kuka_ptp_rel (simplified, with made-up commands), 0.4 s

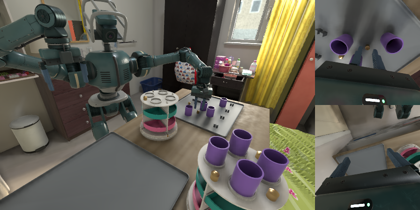R joints 134 56 -99 105 -58 110 38, 369 -262 1068, 0 0 -100, -26 96 0, 110. L joints 114 54 -121 86 -75 80 -27, 505 350 847, 0 -1 -100, -81 -59 0, 30. Torso joints 258. Base. Camera 970 -287 1240, -72 52 -46, 57 82 2

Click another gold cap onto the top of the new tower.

R: PTP_REL {A1 0.03, A2 0.07, A3 0.01, A4 0.07, A5 0.01, A6 0.00, A7 0.01}
L: PTP_REL {A1 -2.67, A2 -0.04, A3 -0.41, A4 0.15, A5 -1.26, A6 -2.79, A7 0.32}
L: GRIP(0.0)
